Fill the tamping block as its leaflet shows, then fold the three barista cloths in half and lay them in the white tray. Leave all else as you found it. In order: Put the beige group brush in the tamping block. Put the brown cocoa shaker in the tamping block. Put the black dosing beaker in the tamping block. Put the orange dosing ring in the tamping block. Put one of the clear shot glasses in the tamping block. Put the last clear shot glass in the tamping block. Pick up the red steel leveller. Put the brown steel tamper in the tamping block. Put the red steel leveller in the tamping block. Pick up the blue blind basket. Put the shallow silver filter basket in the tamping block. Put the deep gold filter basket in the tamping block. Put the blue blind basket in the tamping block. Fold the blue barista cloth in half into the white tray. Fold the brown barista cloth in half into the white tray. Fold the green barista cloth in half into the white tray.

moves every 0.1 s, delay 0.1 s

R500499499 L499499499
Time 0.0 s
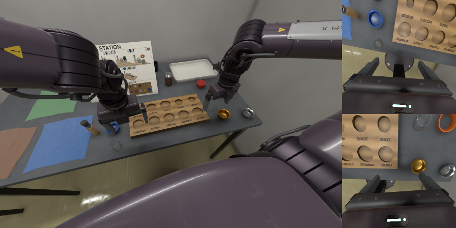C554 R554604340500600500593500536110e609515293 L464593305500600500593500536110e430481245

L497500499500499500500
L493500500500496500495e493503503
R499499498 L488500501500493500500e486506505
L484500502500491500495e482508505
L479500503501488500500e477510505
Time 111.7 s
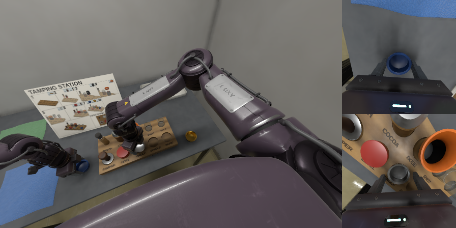C554 R458647307500600500528500596077e522544326 L387660282500600499459500591066e374551221

R536486508500503500503e533490512
R545494510500503500500e541494513
R548499511500503500500e542495510
R548501511499503500500
R547501510500503500500
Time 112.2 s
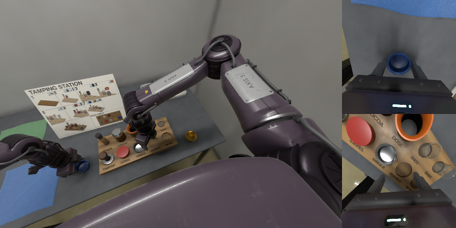C554 R479642312500600500533500595080e545540332 L387660282500600499459501591066e373551221

R548501510500503500500
R548501510500503500503
R549502510500503500500e547497494
R548502511500503500500e545496490
R548501511500503500500e547498486
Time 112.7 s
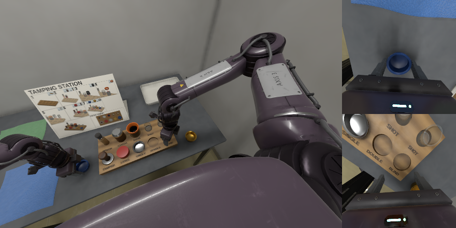C554 R505643318499600500538500592083e572539330 L387660282500600499459500591066e373551221

R547501510500503500500
R543503509500503500500
R538506508500503500503e538514481
R528513506500502499500
R518520503500501499500
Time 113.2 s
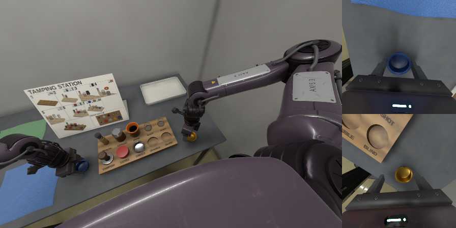C554 R528646324499600500543501590083e595544320 L387660282500600499459500591066e373551221

R508523501
R502523500
R500518500e497514503
R501512499e500512501
R501506499e500506501
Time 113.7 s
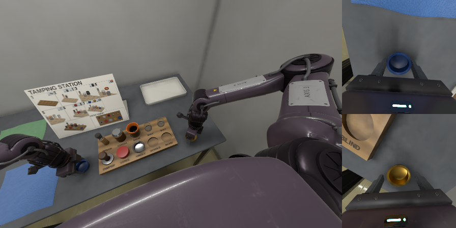C554 R531657324500600500544500590086e595550320 L387660282500600499459500591066e373551221

R500501500500500500497
R500499499500500500497
hold
hold
R501500499500500500497
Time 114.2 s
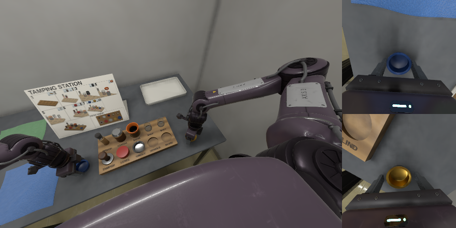C554 R531658324500600500544500590086e595551320 L387660282500600499459500591066e373551221

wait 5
R500500499
hold
hold
hold
R500499499500500501497
hold
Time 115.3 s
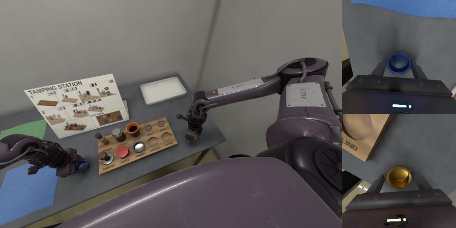C554 R531659324500600500544500590083e595551320 L387660282500600499459500591066e373551221

hold
hold
R501500500500500500497
hold
R501499499500500500497
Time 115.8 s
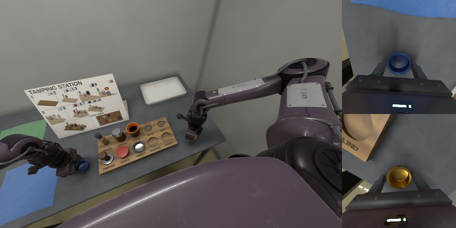C554 R531659324499600500544501590077e595551320 L387660282500600499459500591066e373551221

hold
R501500499501500500497
hold
R501500499500500500497
hold
